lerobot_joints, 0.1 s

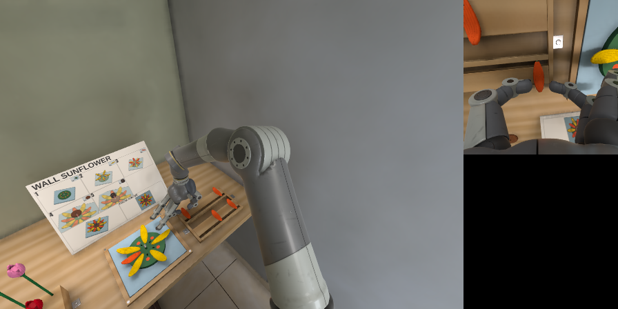R joints -7 41 27 90 -33 62 -98, 588 287 40, -5 7 -100, -49 87 8, 30, tips 0 -27 158, 30 123 159, 0 25 160, -30 125 157. Torso joints 687. Base. Camera 27 145 751, 80 -10 -60, -13 -99 0
{"j1.pos": -6.9, "j2.pos": 41.4, "j3.pos": 27.5, "j4.pos": 90.4, "j5.pos": -33.0, "j6.pos": 62.0, "j7.pos": -98.1, "grip.pos": 19, "thumb_x.pos": 0.0, "thumb_y.pos": -27.4, "thumb_z.pos": 158.3, "index_x.pos": 30.3, "index_y.pos": 122.5, "index_z.pos": 159.0, "middle_x.pos": 0.0, "middle_y.pos": 25.5, "middle_z.pos": 160.3, "ring_x.pos": -30.3, "ring_y.pos": 124.8, "ring_z.pos": 156.9, "t1.pos": 687.2, "forward.pos": 0.0, "left.pos": 0.0, "turn_left.pos": 0.0}

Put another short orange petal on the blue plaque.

{"j1.pos": -7.1, "j2.pos": 42.2, "j3.pos": 27.1, "j4.pos": 90.6, "j5.pos": -33.0, "j6.pos": 60.6, "j7.pos": -96.8, "grip.pos": 19, "thumb_x.pos": 0.0, "thumb_y.pos": -27.2, "thumb_z.pos": 158.3, "index_x.pos": 30.3, "index_y.pos": 124.7, "index_z.pos": 156.7, "middle_x.pos": 0.0, "middle_y.pos": 25.6, "middle_z.pos": 160.2, "ring_x.pos": -30.3, "ring_y.pos": 124.6, "ring_z.pos": 157.5, "t1.pos": 687.2, "forward.pos": 0.0, "left.pos": 0.0, "turn_left.pos": 0.0}
